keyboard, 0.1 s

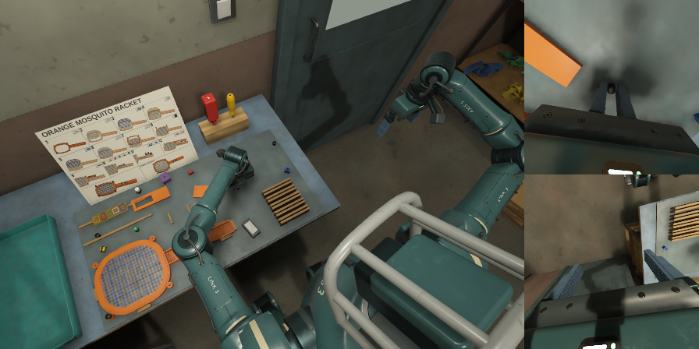R 418 664 511, 0 100 0, -87 0 -48, 110. L -58 965 444, -1 100 0, 88 0 48, 17. Base. Camera 989, 3 89 46, 100 -3 0

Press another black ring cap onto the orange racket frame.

L> x17
